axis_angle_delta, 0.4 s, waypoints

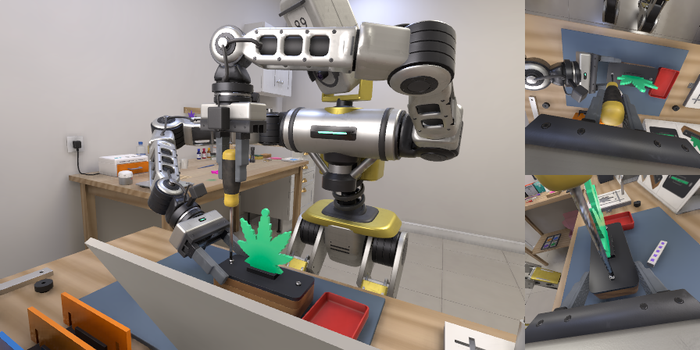R 427 -50 44, -4 86 -50, 100 5 0, 76. L 428 -59 218, 0 1 -100, 3 100 1, 29. Base. Camera 839 275 314, -82 -54 -18, -55 83 3

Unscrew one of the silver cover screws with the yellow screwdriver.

right position: 0.0 0.0 0.0; rotation: 0.93 0.01 0.37 0.4; gripper: 6.6
left position: 0.0 -0.1 0.1; rotation: 0.00 0.01 -1.00 54.8; gripper: 1.9
base: 0.0 0.0 0.0
